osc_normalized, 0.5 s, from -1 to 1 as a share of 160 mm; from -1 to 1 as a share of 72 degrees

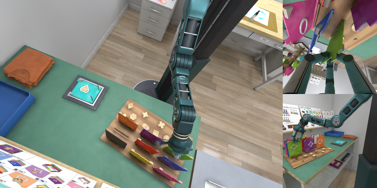R 224 585 168, -32 34 -88, -72 -69 0, 0, tips 0 -9 152, 5 3 152, -6 3 151. Base. Camera 527 558 863, -25 -39 -89, -95 26 15

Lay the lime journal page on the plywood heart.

[-0.007, -0.049, 0.120, 0.002, 0.032, -0.023, 0.57, 0.000, 0.000, 0.000, 0.006, 0.000, 0.000, 0.000, 0.000, -0.006, 0.000, 0.000, 0.000]
